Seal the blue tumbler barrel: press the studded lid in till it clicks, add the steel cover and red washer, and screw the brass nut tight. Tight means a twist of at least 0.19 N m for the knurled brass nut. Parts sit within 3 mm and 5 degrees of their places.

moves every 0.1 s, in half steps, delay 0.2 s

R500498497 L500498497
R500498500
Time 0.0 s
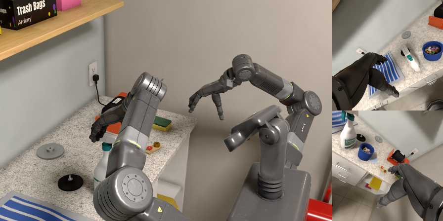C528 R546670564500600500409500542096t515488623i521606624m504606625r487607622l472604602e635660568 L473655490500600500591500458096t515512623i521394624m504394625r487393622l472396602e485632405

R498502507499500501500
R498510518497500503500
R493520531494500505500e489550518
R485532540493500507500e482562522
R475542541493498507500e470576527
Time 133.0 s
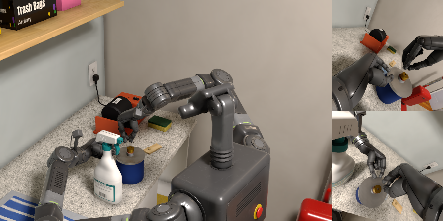C528 R475694555500600500410500543001t514535624i525552626m506551625r490540566l479539560e558655596 L464707552592535519520500402004t518466624i516440625m507456574r490460566l478461560e433705443

Rt500504500m500499500
R501500503t500504501 Lt482498498
Rt501504500
Rt501503499i499498500m500498499r500500499l500500499
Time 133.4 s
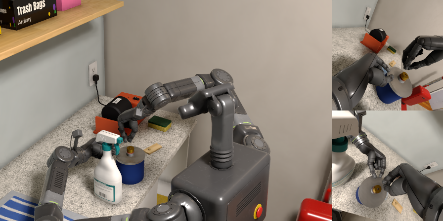C528 R476694555500600500410500543000t514539624i524550625m506551625r490540566l479539560e558655596 L464707552592535519520500402003t518466625i516440625m507456574r490460566l478461560e433705443

Rt501507497i499496499m500496498r500500497l500500497 Li500499500
Rt501503498i499497499m500497498 Lt481499497
hold
Rt501500500i500502500m500501500
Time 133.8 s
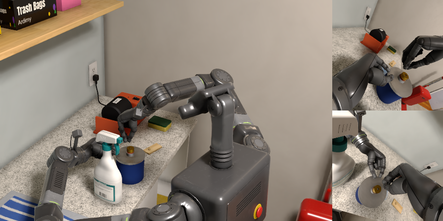C528 R475695555500600500410500543000t515541624i524550626m507551626r490541565l479539559e558655596 L464707552592535519520500402003t519466625i516440625m507456574r490460566l478461560e433705443

Rt500492501i501511502m500511501r500500501l501500501
Rt500484501i501516501m500518501r500500502l500500502 Lt481499497
Rt500483501i500517501m500518500
Rt500489500i499512499r500500502 Lt480499497
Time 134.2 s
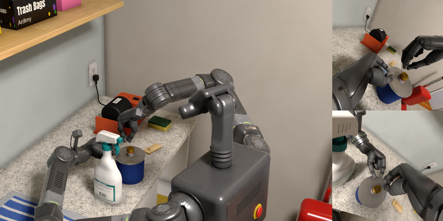C528 R475695555500600500410500543004t515537624i524556626m507556626r490540564l479539558e558655596 L464707552592535519520500402004t518466625i516440625m507456574r490460566l478461560e433705443

hold
hold
hold
Lt480499497
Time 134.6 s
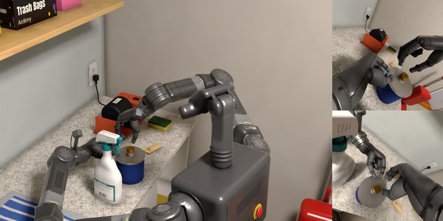C528 R475695555500600500410500543033t515523625i524571626m507571625r490540566l478539559e558655596 L464707552592535519520500402004t518467624i516440625m507456574r490460566l478461560e433705443

Lt479499497
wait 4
L500516500
Lt479499498
hold
hold
L501516498
L501512498
L500504500
L498492499
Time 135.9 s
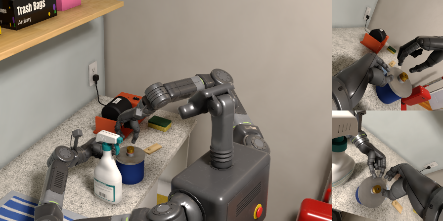C528 R475695555500600500410500543033t515523625i524571626m507571625r490540566l478539559e558655596 L464707552592535519520500402004t517466625i516440625m507456574r490460566l478461560e433705443

L496476492t482500497
L491468484t486501497
L486474474t495502499
L482484469t505501501
